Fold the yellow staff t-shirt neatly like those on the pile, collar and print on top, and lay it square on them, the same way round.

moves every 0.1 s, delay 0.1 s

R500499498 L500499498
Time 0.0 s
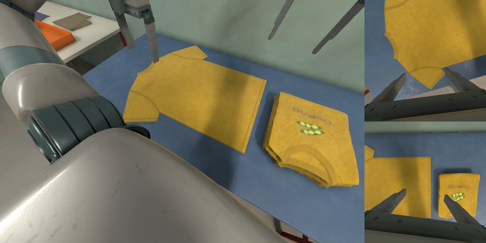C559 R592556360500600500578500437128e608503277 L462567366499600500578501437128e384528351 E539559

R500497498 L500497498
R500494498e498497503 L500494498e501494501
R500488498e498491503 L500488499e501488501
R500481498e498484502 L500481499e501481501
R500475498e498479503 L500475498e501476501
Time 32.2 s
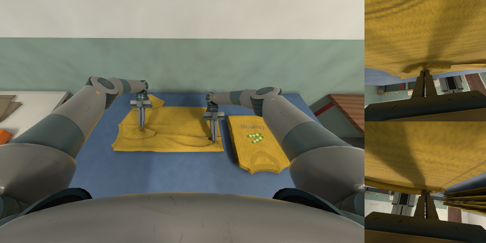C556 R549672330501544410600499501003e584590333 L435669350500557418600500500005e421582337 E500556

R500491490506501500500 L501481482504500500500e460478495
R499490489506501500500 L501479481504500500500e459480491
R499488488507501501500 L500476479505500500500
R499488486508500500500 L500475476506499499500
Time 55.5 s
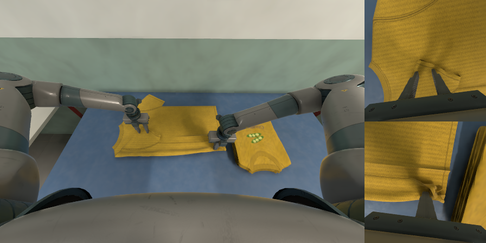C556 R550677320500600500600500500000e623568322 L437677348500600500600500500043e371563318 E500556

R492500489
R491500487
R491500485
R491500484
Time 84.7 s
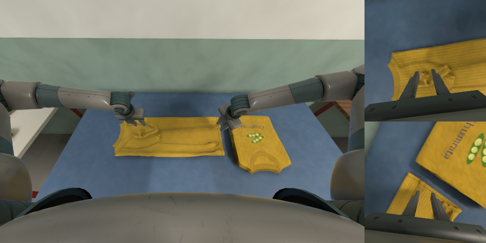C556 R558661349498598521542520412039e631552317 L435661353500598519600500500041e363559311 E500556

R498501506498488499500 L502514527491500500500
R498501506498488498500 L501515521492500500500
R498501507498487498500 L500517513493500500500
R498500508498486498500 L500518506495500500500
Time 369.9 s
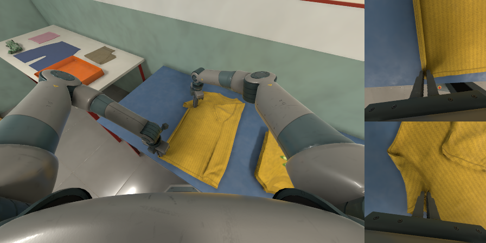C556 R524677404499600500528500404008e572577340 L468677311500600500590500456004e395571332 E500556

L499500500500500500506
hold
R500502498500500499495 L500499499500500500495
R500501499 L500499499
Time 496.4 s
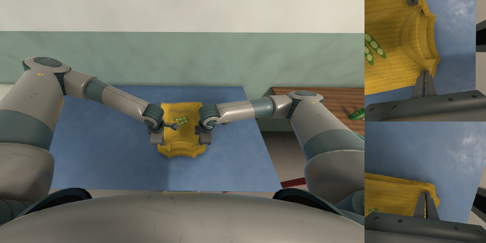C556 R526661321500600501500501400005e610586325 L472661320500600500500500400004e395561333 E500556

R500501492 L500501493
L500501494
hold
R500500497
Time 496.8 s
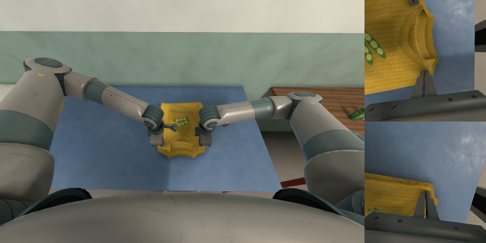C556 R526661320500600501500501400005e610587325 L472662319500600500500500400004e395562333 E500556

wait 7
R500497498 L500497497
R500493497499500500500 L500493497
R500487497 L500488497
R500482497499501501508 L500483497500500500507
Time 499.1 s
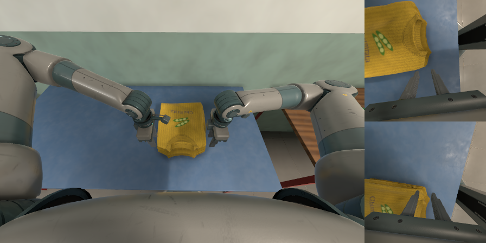C556 R536639314500600500500500400040e620573323 L465639314500600500500500400040e386545329 E500556

hold
hold
hold
R502498499500500500505 L497497499500499500505
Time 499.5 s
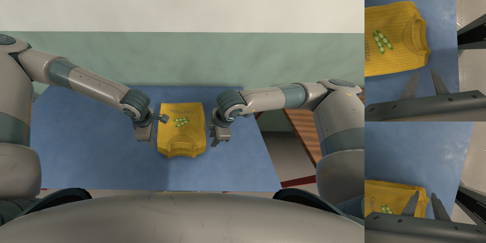C556 R537638314500600500500500400040e621572323 L465638314500600500500500400040e385544329 E500556

R505495499500500500514 L495495499500498500514
R509491500 L491491500500497500500
R513488500500500500514 L488488500500496500514
R517485500e519485489 L483485500500495500500
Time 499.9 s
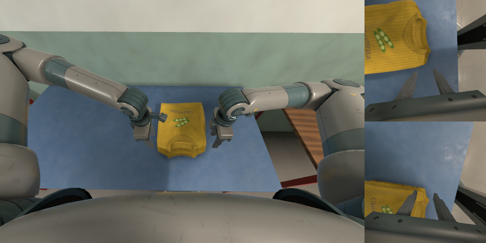C556 R539636314500600499500499400066e622571322 L463637314500600500502500400067e384543327 E500556

R520483500500500500516e524482486 L480482500500493500516
R523480500 L477480500500492500500
R525478500500500500516 L475478500500492501516
R526477500 L474477500500492501500
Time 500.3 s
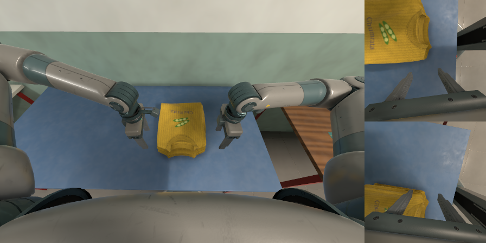C556 R546631315500600499500499400097e629566318 L456631315500600500510500400097e376540322 E500556

R527477501500500500514 L474477501500492501514
R526478501 L474477501500492500500
R524479501500500500509 L476479501500492500509
R521481500 L479481500500493500500
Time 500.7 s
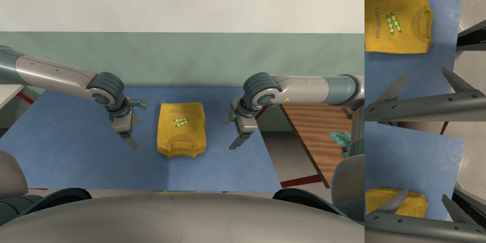C556 R554624315500600499500499400123e638560311 L448624315500600500519500402123e367535314 E500556

R518484500500500500505 L482484500500494500505
R514488500 L486487500
R511491500 L489490500500497501500
L493494500500498501500
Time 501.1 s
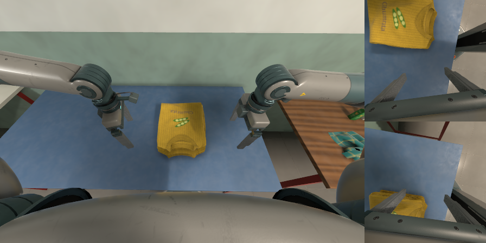C556 R560619316499600499500499400128e644557305 L442619316500600500525500403128e360533306 E500556

hold
hold
hold
hold
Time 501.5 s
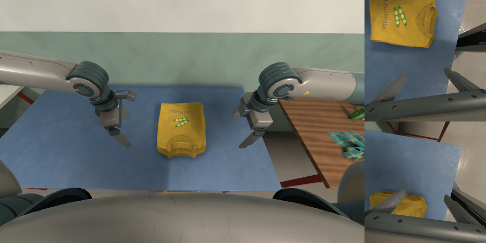C556 R561618316499600499500499400128e645556303 L441618316500600500526500403128e359532304 E500556

hold
hold
R500499499
hold
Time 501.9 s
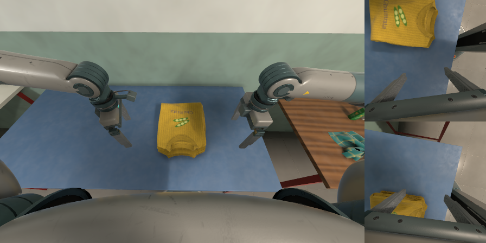C556 R561618316500600499500499400128e645556303 L441618316500600500526500403128e359532304 E500556

hold
hold
hold
hold
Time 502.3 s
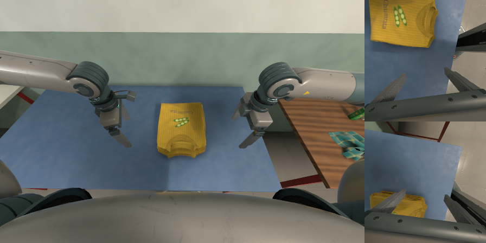C556 R561618316500600499500499400128e645556303 L441618316500600500526500403128e359532304 E500556

done
